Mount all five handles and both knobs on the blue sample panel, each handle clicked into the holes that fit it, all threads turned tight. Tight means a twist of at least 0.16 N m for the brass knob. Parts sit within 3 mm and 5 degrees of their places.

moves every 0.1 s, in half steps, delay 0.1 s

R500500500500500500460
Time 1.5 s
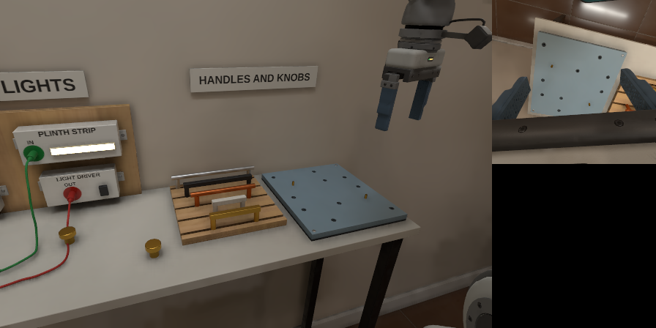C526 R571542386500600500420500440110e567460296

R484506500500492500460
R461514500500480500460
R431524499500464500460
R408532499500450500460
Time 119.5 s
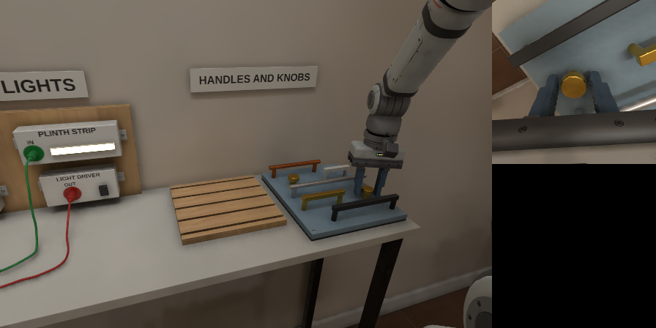C526 R575595410500600500400500495037e571474342

R500500500500374500500
R500500500500374500500
R500500500500372500500
R500500500500372500500
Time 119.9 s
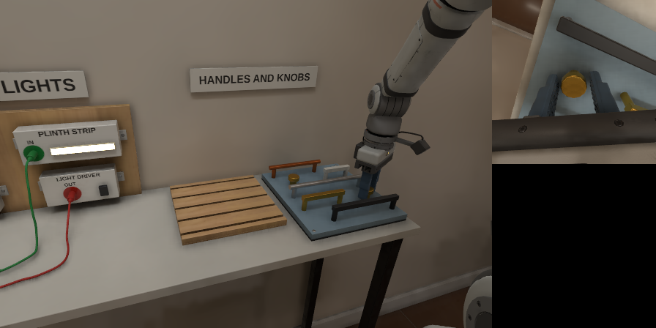C526 R575595410500600500441500419037e571474342

R500500500500374500500
R500498500500382500484
R500500500500424500500
R500500500500470500500
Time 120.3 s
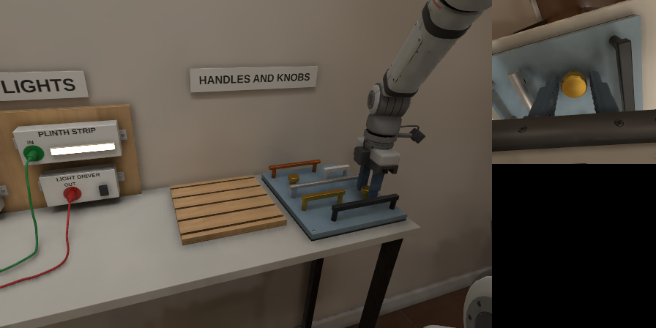C526 R575595410500600500525500403037e571474342

hold
R500500500
hold
R500500500500508500492
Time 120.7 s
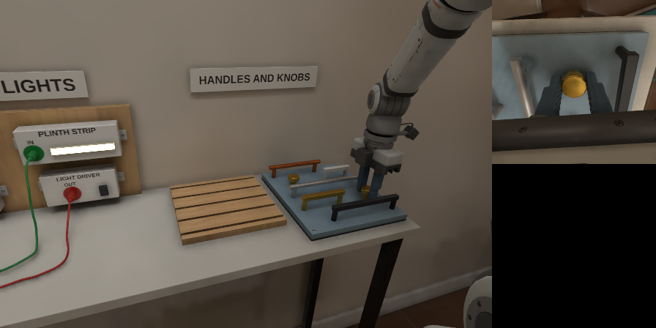C526 R575595410500600500538500407029e571474342

R500500500500550500500
R500500500500596500500
R500500500500620500500
R500500500500626500500
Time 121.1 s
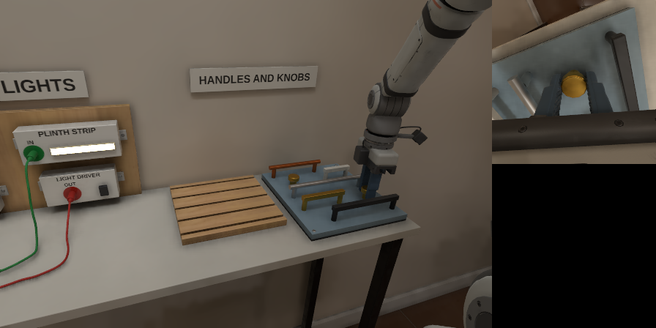C526 R575595410500600500494500400028e571474342

R500500500500626500500
R500500500500626500500
R500500500500626500500
R500500500500626500500
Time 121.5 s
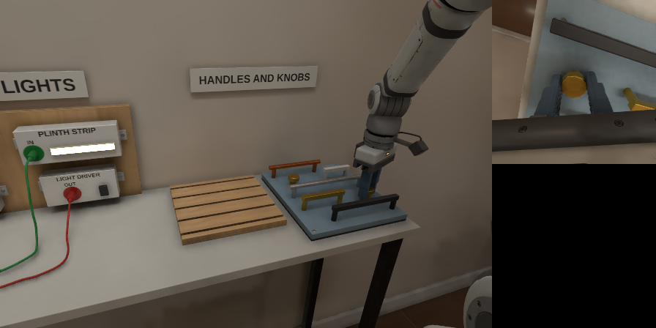C526 R575596410500600500419500442028e571474342

R500500500500626500500
R500500500500628500500
R500500500500628500500
R498500499500626500500
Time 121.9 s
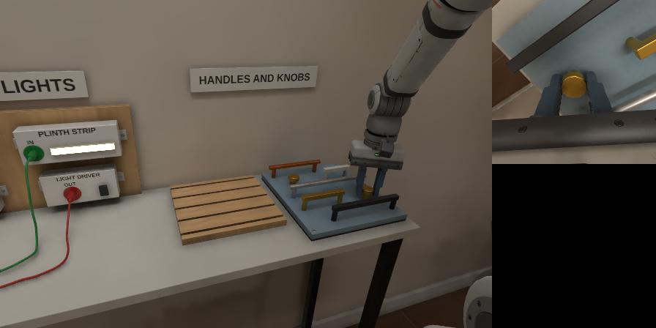C526 R575596410500600500404500528028e571474342

R498500499500626500500
R498500499500626500500
R498500499499626502500
R498500499499626502500
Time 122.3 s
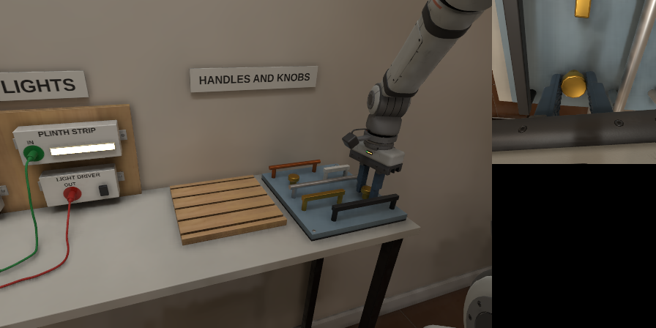C526 R576596410500600500461500592028e571474342

R498500499500628500500
R498500499500628500500
R498500499500626500500
R498500499500626500500
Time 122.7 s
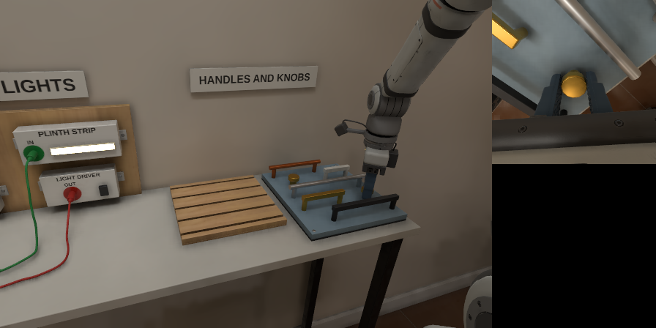C526 R576596410500600500549500587028e571474342

R500500500500626500500
R500500500500618500500
R500500500500578500500
hold
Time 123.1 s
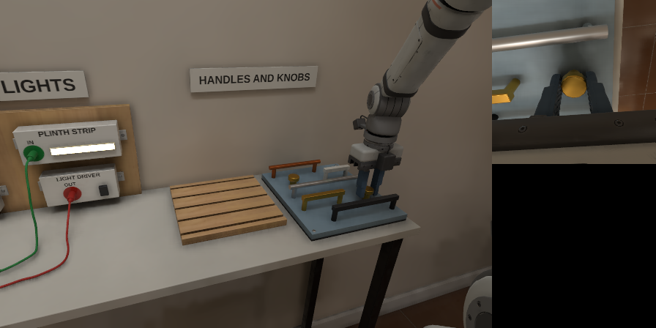C526 R576596410500600500598500522028e571474342

R500500500500506500500
hold
hold
R500500500500500500510
R500500500500500500509
